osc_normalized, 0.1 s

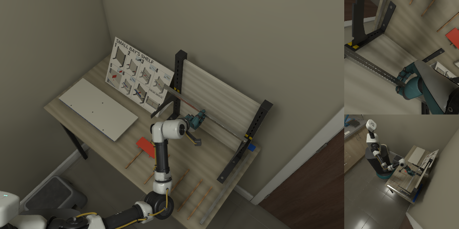R 538 -661 326, 75 -66 -4, -1 5 -100, 13, tips 14 31 125, 24 59 126, 6 59 125, -10 42 56, -22 42 51. Base. Camera -115 -491 1410, 52 -3 -86, -3 -100 2

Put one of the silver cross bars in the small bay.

[0.024, -0.021, -0.067, 0.000, 0.000, 0.000, 0.99, 0.000, 0.000, 0.000, 0.000, 0.000, 0.000, 0.000, 0.000, 0.000, 0.000, 0.000, 0.000, 0.000, 0.000, 0.000, 0.000, 0.000, 0.000]
